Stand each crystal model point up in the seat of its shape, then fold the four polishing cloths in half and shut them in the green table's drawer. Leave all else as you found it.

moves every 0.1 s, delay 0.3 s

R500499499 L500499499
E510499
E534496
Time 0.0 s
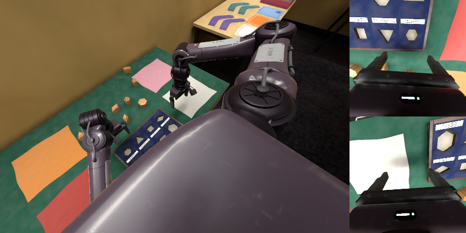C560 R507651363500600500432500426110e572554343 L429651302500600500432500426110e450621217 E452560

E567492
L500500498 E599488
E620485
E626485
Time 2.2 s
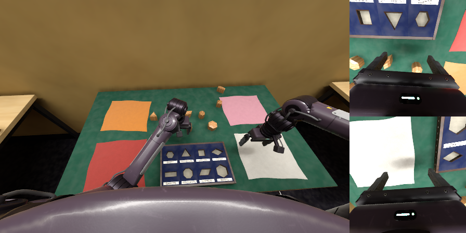C554 R599653314500600500400500500110e627555251 L502653331500600500400500500110e452622256 E500554

hold
hold
hold
hold
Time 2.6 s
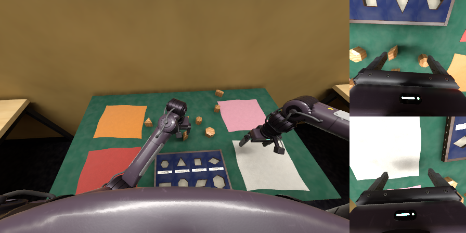C555 R598652312500600499400500500110e628555250 L501652329500600499400500500110e452622256 E500554

hold
hold
hold
hold
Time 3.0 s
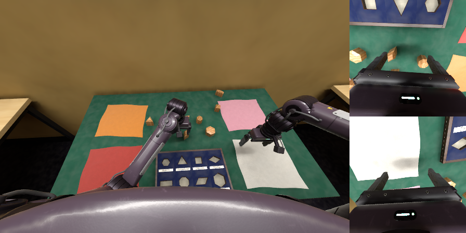C554 R599652314500600500400500500110e628555253 L502652331500600500400500500110e453622259 E500554

hold
hold
L501499502501500500500
L504496508505501500500
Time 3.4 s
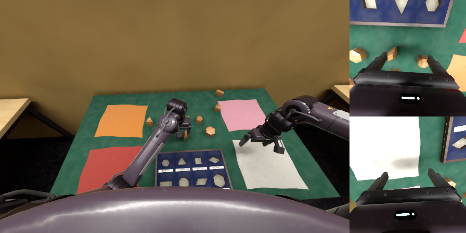C554 R599652314500600500400500500110e629555253 L502652331500600500400500500110e453622258 E500554

L508491516510503501500
L513485525515505501500
L520480532519507501500
L528475536523509500500
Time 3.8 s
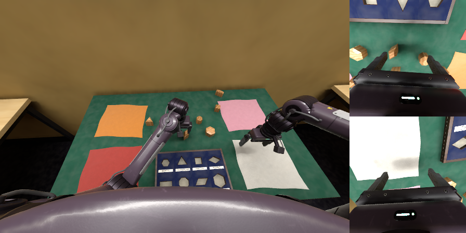C554 R599652314500600500400500500110e628555252 L503651333499600505400499502110e453622259 E500554

L536471536526512498500
L543468532527515496500
L548468525526519495500e489482532
L552472515524522494500e486476536
